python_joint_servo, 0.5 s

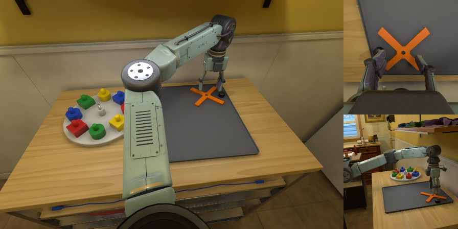R joints -9 103 87 65 -101 -99 125, 798 -258 934, -1 0 -100, 3 100 0, 73. Torso joints 616. Base. Head -7 45. Camera 236 -10 1347, 70 -9 -71, -13 -99 0
arm.servo_j([-0.159, 1.805, 1.516, 1.131, -1.767, -1.723, 2.177])
arm.gripper.move(0.073)
torso.move(0.616)
base.move(0.000, 0.000, 0.000)
head.move(-0.126, 0.793)

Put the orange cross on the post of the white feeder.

arm.servo_j([-0.165, 1.792, 1.521, 1.150, -1.752, -1.708, 2.166])
